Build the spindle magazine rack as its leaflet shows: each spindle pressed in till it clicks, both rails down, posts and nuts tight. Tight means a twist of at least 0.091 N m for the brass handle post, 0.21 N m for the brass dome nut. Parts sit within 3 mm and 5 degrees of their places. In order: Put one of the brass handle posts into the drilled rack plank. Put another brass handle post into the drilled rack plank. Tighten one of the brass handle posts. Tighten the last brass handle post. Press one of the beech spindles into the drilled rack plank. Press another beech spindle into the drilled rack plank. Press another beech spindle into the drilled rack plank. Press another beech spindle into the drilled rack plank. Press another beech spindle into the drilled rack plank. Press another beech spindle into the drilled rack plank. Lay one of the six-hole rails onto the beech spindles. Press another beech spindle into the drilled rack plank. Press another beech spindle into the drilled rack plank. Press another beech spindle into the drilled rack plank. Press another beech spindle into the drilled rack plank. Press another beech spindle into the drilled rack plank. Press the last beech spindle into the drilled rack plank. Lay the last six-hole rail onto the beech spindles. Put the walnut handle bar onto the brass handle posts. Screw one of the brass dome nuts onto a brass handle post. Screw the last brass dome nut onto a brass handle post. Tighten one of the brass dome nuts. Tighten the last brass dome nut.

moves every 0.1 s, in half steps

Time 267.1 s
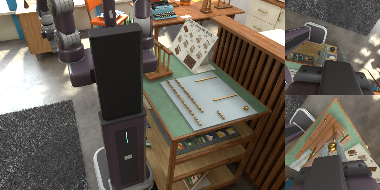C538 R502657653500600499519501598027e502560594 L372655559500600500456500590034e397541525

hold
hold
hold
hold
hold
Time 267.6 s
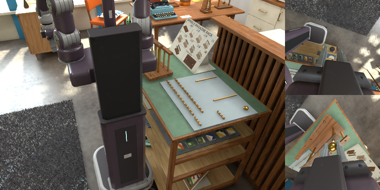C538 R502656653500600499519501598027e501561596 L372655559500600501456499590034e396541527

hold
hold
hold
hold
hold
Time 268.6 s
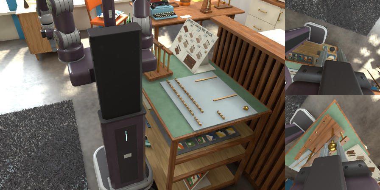C538 R501657654500600499519501598027e501561596 L371655560500600500456500590034e396541527

R502506496
R503516497503500500500
R503522497
R500522497
R499514496
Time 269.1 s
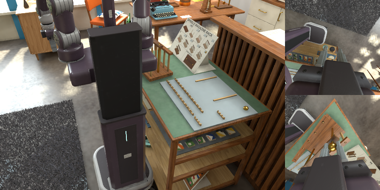C538 R502661654500600500519500598027e501562597 L371655560500600500456500590034e396541527

hold
hold
hold
hold
R501504502
R501510502
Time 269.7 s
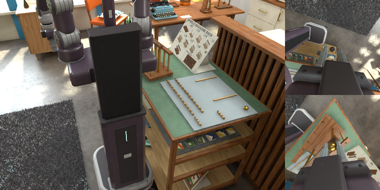C538 R502662654500600500519500598027e501563598 L371655560500600500456500590034e396541527

R500510500
R500508497
hold
hold
R500498500
hold
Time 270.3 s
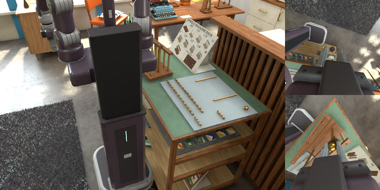C538 R502664654500600500519500598027e501564599 L371655560500600500456500590034e396541527

hold
hold
R500498497500500500511
hold
hold
hold
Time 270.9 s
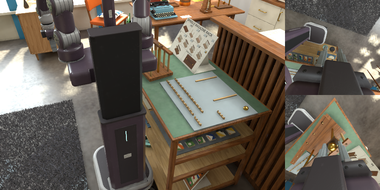C538 R502664654500600500519500598038e501564599 L371655560500600500456500590034e396541527

R502492496
R500470497
R503450497
R519452498500504500500
R537470498500510500500
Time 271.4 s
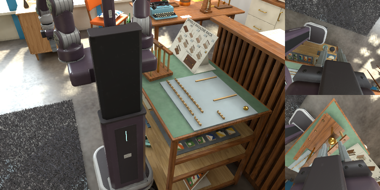C538 R504656654500600500521500598038e502560596 L371655560500600500456500590034e396541527

R558484499500516500500
R572492501500518500500
R570498501500516500500
R558498499500514500500
R532498498
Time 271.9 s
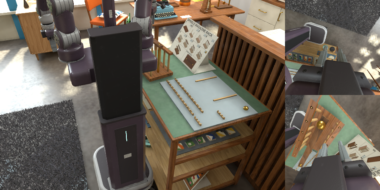C538 R520655654499600500534500594038e510561596 L372655560500600500456500590034e396541527

R512498498
R500498497500500497500
hold
R499498498
hold
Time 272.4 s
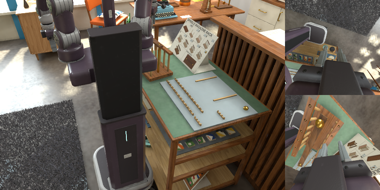C538 R521655654500600500534500594038e510561596 L371655560500600500456500590034e396541527

B493500500
B484500500
B481500500
B488500500
hold
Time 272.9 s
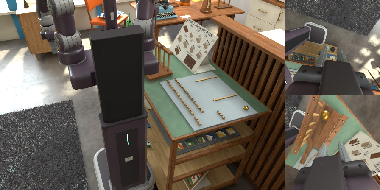C538 R523654647500600501534499594038e512560590 L374655553500600501456499590034e399541521

B499500500
B498500500
B497500500
B496500500
B495500500
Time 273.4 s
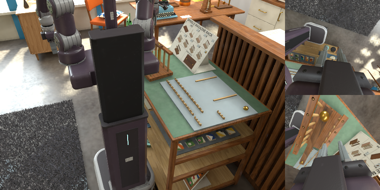C538 R523655647500600500534500594038e513561589 L374655553500600500456500590034e399541520

B494500500
B493500500
B493500500
B492500500
B491500500
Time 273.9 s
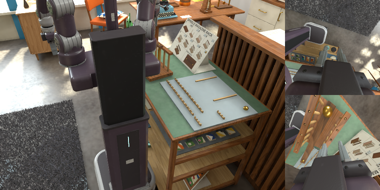C538 R524655644500600500534500594038e514561586 L375655550500600500456500590034e400541517

B490500500
B490500500
B490500500
B489500500
B489500501
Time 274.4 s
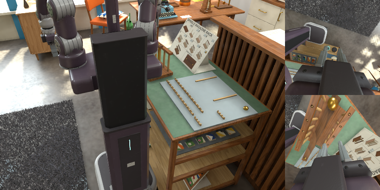C538 R526655639500600500534500594038e516561581 L377655545500600500456500590034e402541512

B489500501
B489500500
B489500500
B489500500
B489500500
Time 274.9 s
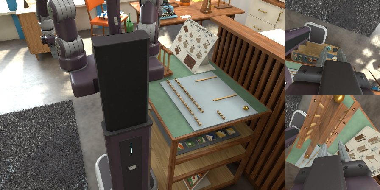C538 R528655633500600500534500594038e518561575 L379655539500600500456500590034e404541507

B489500500
B489501500
B490501500
B491500500
B491500500
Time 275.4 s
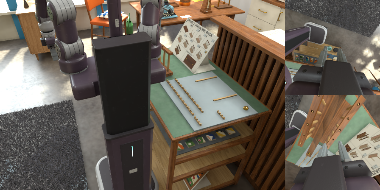C538 R529655628500600500534500594038e519561570 L380655534500600501456500590034e405541502

B491500500
B492500500
B494500500
B494500500
R499498498 B495500500
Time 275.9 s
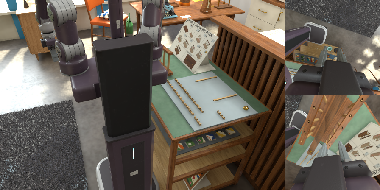C538 R531655625500600500534500594038e520561567 L382655530500600500456500590034e407541498

B496500500
B497500500
B497500500
hold
hold
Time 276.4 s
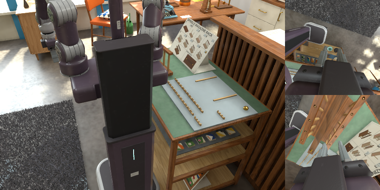C538 R531655623500600500534500594038e521561565 L382655529500600500456500590034e407541496

hold
hold
hold
hold
hold
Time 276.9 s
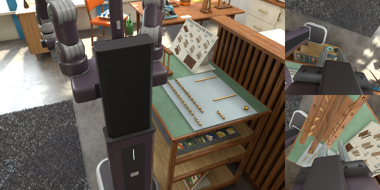C538 R531655623500600500534500594038e521561565 L382655529500600500456500590034e407541496

hold
hold
hold
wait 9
B498504500
B496510501
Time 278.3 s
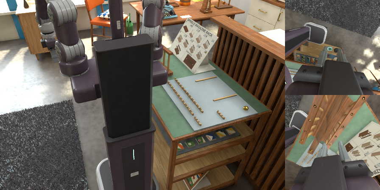C538 R531655623500600500534500594038e521561565 L382655529500600500456500590034e407541496

B495512501
B496507501
B490502500
B476500500
B461500500
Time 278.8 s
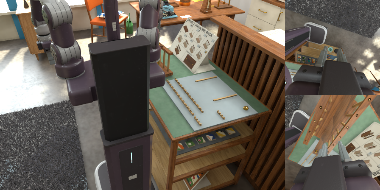C538 R528655618501600499534500594038e519561558 L379656524501600500456500590034e406541489

B450499500
B442500500
B441500500
B445500499
B453500499
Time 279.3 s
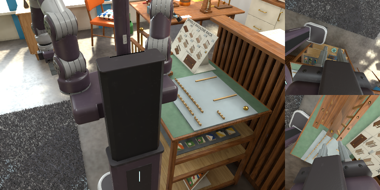C538 R539654589500600500534500594038e529561532 L390655495500600501456499590034e415541463

B467500500
B483500500
hold
hold
hold
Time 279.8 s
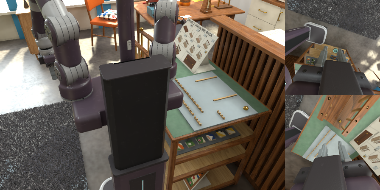C538 R542655582500600500534500594038e532561524 L393655488500600500456500590034e418541455

hold
hold
hold
hold
hold
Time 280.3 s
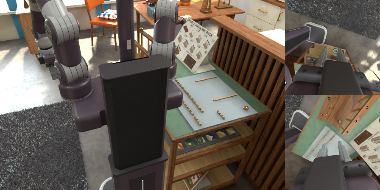C538 R542655581500600500534500594038e532561523 L393655487500600501456500590034e418541455

hold
hold
R522508480500506500500
R547518462500514500500
R568528448500520500500
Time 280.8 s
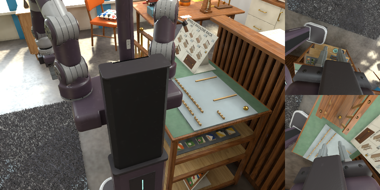C538 R546657579500600500538500592038e534560522 L393655488500600500456500590034e418541455

R581532441500524500500
R584534435500526500500
R584536435500526500500
R585536437500526500500
R584536435499528498500
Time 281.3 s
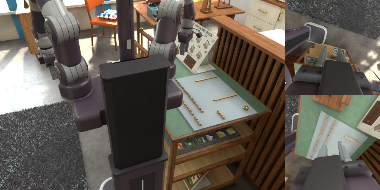C538 R568666563499600500558500581038e547561517 L393655488500600500456500590034e418541455

R584534435500528497500
R584536435500528497500
R587536436499528498500
R587536436499530498500
R584536435499528498500
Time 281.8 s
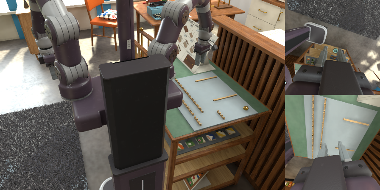C538 R590676547499600500577500563038e561566512 L393655488500600500456500590034e418541455

R584534435499528498500
R585534437500528497500
R585536437500528497500
R587536436499526498500
R587536436499526498500
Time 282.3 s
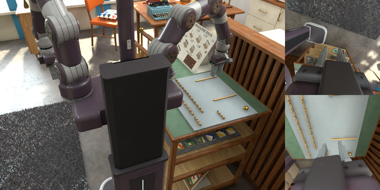C538 R612686531499600500590501543038e576575505 L393655488500600500456500590034e418541455

R585536437500524497500
R582536436500524497500
R584534435500522497500
R587534436499522498500
R585534437499520498500
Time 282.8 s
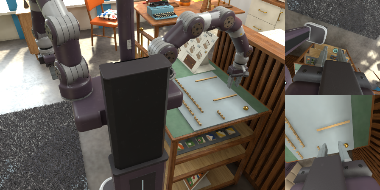C538 R635696514499600501597501523038e589589495 L393655487500600501456500590034e418541455

R584538438499520498500
R581544441500518497500
R574550446499516496500
R553558460499510496500
R528560480500506497500
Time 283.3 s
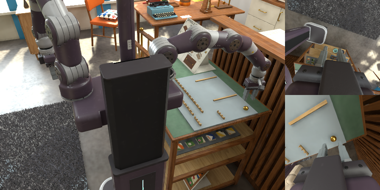C538 R654708500499600500600501508038e598611486 L393655487500600501456500590034e418541455

R509540492
hold
R500498500
hold
R498504501
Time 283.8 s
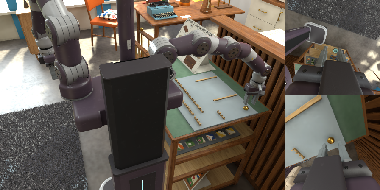C538 R655713499500600501600500507038e599618485 L393655487500600501456500590034e418541455

R493524501499500498500
R490546500
R490546500
R494534499
R497520500
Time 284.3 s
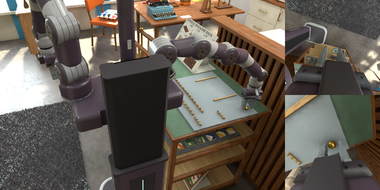C538 R654722499500600500600500507038e598626486 L393655487500600500456500590034e418541455

R497514500
R500508500
R497508500
hold
R497504500500500500463
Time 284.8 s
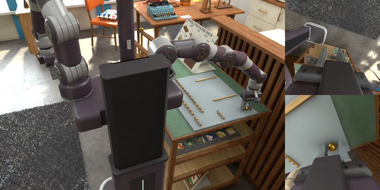C538 R654725499501600500600499507037e598629486 L393655487500600501456500590034e418541455

hold
R497504500
hold
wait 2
R496474501
R493442503500498500500
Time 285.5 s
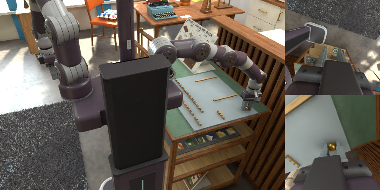C538 R654724499500600500600500507026e598627486 L393655487500600500456500590034e418541455

R476414514500496500500
R446412525498492501500
R420426538498486501500
R405448545500484503500
R400460552500482503500
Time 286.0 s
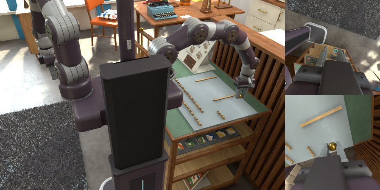C538 R640706507502600500599498515026e593598492 L393655487500600500456500590034e418541455

R400464552500480503500
R400464552500478503500
R399464550500476503500
R398464551500474503500
R398464551500474503500
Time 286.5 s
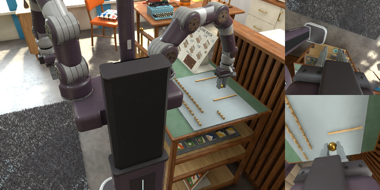C538 R614697521501600499594499535026e580582501 L393655487500600500456500590034e418541455

R398464551501472502500
R400464552501472502500
R400464552500470503500
R399464550500468503500
R401464549501468502500
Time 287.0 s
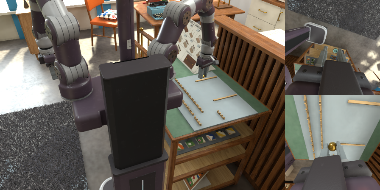C538 R589688534501600499582500558026e564570510 L393655488500600500456500590034e418541455

R402464550501466502500
R399464550500466503500
R398464551500464503500
R400464552501464502500
R402464550501466502500
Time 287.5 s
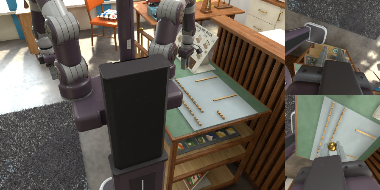C538 R563680548501600499560500580026e546563515 L393655488500600500456500590034e418541455

R402464550501466502500
R401464549500466503500
R400464552500466503500
R400464552500466503500
R400464552501468502500
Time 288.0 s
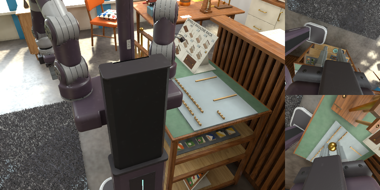C538 R538671561501600499534500594026e530560518 L393655488500600500456500590034e418541455

R402464550501470502500
R400462552501470502500
R402462550500472503500
R401464549500474503500
R404466549501476502500
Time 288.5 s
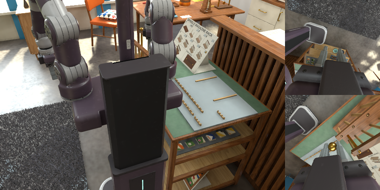C538 R513662575501600499509501600026e517560522 L393655488500600500456500590034e418541455

R416468542501480502500
R434474535501484502500
R461484521
R487492506
hold
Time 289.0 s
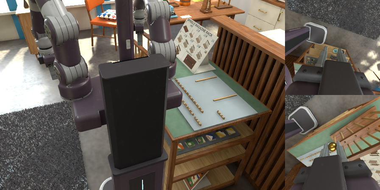C538 R498657582501600499498501600026e510563525 L393655488500600500456500590034e418541455

R502498496501500502500
R500498497
hold
hold
B502502496
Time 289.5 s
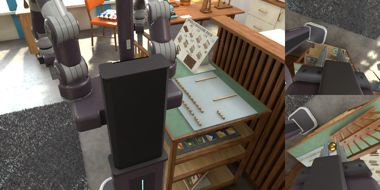C538 R498657582501600500498500600026e510563524 L393655488500600500456500590034e418541455

R502498499 B505505489
B508509481
B512512473
B516515464
B520519456
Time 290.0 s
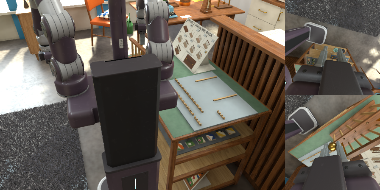C538 R504657583500600500505500600026e511563525 L391655497500600501463500593034e413541463

B523522450
B526525443
B529527436
B532529431
B534531426
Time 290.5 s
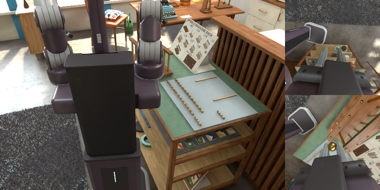C538 R518657587500600500526500597026e512563527 L390655526500600500483500599034e404541486

B536535420
B538536418
B538535418
B540536415
R504506502498500501500 B541535413
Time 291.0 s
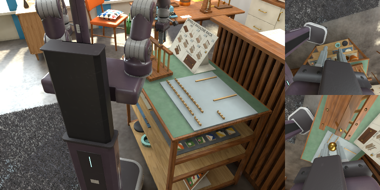C538 R536656582501600500553500585026e512560527 L396655562501600501513499599034e398541520

B541535414
B541535415
B540535416
B539534417
B537533420
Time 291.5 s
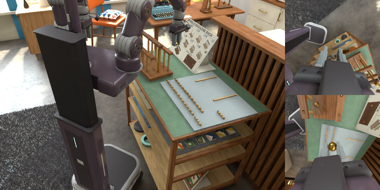C538 R556657575500600499577501564026e516560529 L416655599500600500543500590034e405541557

B535532425
B533530430
B531528432
B528525439
B525523445
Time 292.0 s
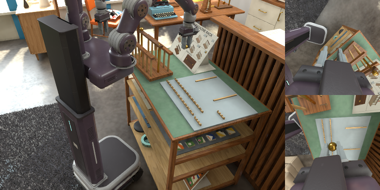C538 R569657565499600499590501543026e519561529 L440655622500600500564500577034e418541585

B521521453
B518518460
B515514467
B511510476
B507507483
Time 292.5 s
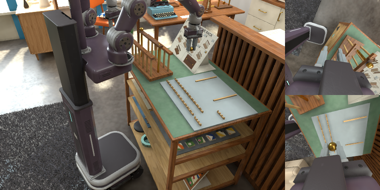C538 R575657557499600500595501530026e520560530 L455655632500600500574500567034e428541598

B503504492
hold
hold
hold
hold
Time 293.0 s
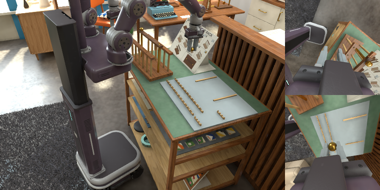C538 R576657556500600500596501529026e521561530 L457655633500600500575500566034e430541600

hold
hold
hold
hold
hold
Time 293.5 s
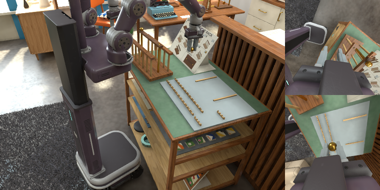C538 R575657556500600500596501529026e520561530 L457655633500600500575500566034e429541600

R474500518500494500500 L522500511500508500504
R452500539500486500500 L550500524500518500500
R431498558500480500500 L573500536500524500500
R419498568500478500500 L588500545500526500500
R414498572500476500500 L596500546500526500500
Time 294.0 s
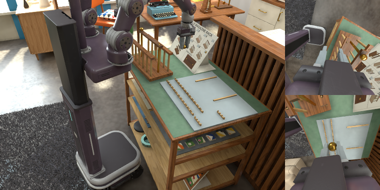C538 R563657567500600499592500540026e514558534 L471654640499600500584501554038e438544606

R414500569501474502500 L596500543500526497500
R414500569501472502500 L596498543500524497500
R417498569501472502500 L592498541500520497500
R415498570501474502500 L581500537500516497500
R417498569501474502500 L565500530500514497500
